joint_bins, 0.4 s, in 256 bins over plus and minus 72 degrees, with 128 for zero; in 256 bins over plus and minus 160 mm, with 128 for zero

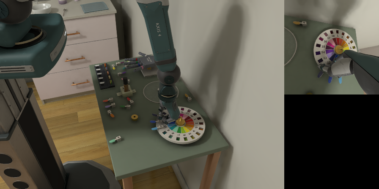R joints 5 65 102 13 23, 473 -7 842, -53 28 -80, 70 -37 -60, 0, tips 51 40 120, 21 47 121, 6 33 82. Torso joints 824. Base. Camera 393 -664 1517, 2 77 -64, 100 -4 -2

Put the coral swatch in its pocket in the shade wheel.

123 122 139 123 124 0 128 128 128 128 128 128 128 128 128 128 128 128 128
